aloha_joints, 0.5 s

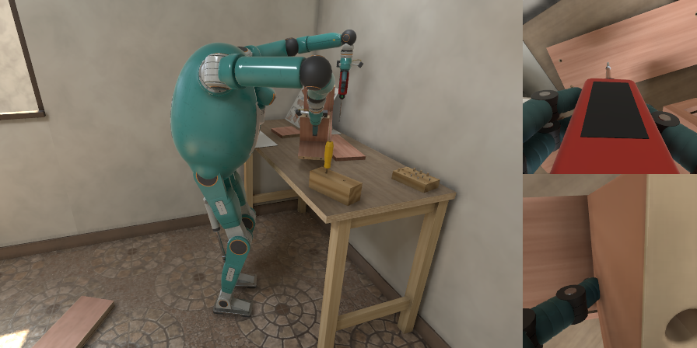R joints 93 49 -94 118 76 -31 10, 376 52 926, 9 62 -78, 7 78 62, 11, tips 0 -13 144, 12 14 147, -12 14 147. L joints 89 68 -65 78 -85 100 -69, 525 341 1061, -1 2 -100, -15 -99 -2, 35, tips 0 26 145, 12 -26 146, -12 -26 146. Torso joints 486. Base. Camera 234 -1325 1325, -6 91 -41, 100 7 1
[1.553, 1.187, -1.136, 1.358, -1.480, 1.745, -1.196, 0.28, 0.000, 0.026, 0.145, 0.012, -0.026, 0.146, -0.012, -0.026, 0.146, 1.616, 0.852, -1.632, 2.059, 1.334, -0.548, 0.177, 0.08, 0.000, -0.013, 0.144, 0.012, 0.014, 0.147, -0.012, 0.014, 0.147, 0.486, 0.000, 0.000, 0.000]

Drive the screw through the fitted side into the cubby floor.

[1.553, 1.186, -1.136, 1.360, -1.479, 1.746, -1.194, 0.16, 0.000, -0.019, 0.120, 0.012, 0.014, 0.124, -0.012, 0.013, 0.126, 1.139, 0.914, -1.331, 2.187, 0.635, -0.479, 0.599, 0.00, 0.000, 0.026, 0.114, 0.012, -0.023, 0.124, -0.012, -0.022, 0.125, 0.486, 0.000, 0.000, 0.000]
